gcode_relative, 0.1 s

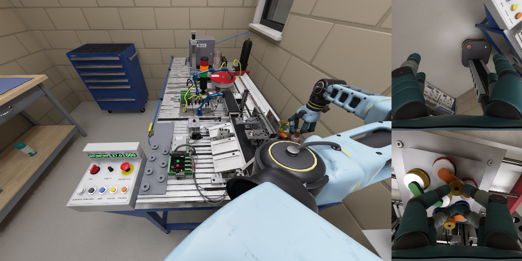R 67 -729 109, 0 0 -100, -83 55 0, 17, tips 18 -16 130, 19 17 131, -19 5 126, -19 -5 126. L 378 300 305, 0 0 -100, 0 -100 0, 112, tips 19 66 131, 19 -66 131, -19 -66 131, -19 66 131. Base. Head -46 46. Camera 107 -59 571, 49 -50 -72, -72 -70 0

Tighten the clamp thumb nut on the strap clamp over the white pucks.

T1 G91 G1 X1.4 Y-1.9 Z0.0 A-0.1 B-0.1 C-6.5 S2.1
